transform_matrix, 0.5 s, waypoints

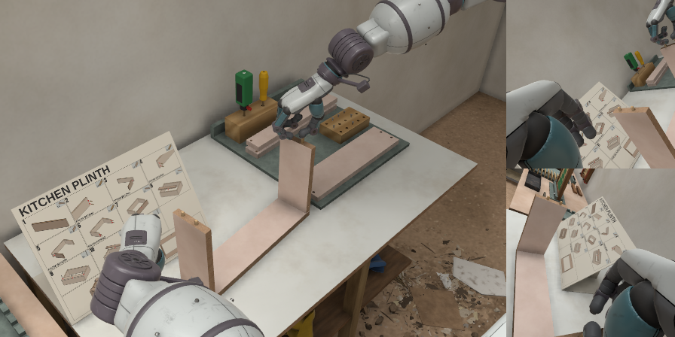R 685 -110 258, 5 5 -100, 70 71 7, 4, tips 25 41 132, 27 76 135, 8 54 93. L 706 419 301, 26 -30 -92, -60 70 -39, 50, tips 21 -23 153, 30 -94 154, 6 -93 155. Base. Camera 189 902 1078, 40 -66 -63, -85 -52 0
right matrix: -0.716 0.696 0.054 0.685 0.698 0.714 0.051 -0.110 -0.003 0.074 -0.997 0.258; gripper: 0.004; thumb: 0.025 0.041 0.132; index: 0.027 0.076 0.135; middle: 0.008 0.054 0.093
left matrix: -0.755 -0.602 0.259 0.706 -0.655 0.695 -0.295 0.419 -0.002 -0.393 -0.920 0.301; gripper: 0.050; thumb: 0.021 -0.023 0.153; index: 0.030 -0.094 0.154; middle: 0.006 -0.093 0.155
base: 0.000 0.000 0.000

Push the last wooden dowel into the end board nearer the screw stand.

right matrix: -0.714 0.698 0.053 0.686 0.700 0.712 0.051 -0.110 -0.002 0.074 -0.997 0.232; gripper: 0.005; thumb: 0.024 0.039 0.134; index: 0.027 0.077 0.135; middle: 0.009 0.054 0.093
left matrix: -0.755 -0.602 0.258 0.707 -0.655 0.695 -0.295 0.419 -0.002 -0.392 -0.920 0.300; thumb: 0.022 -0.023 0.153
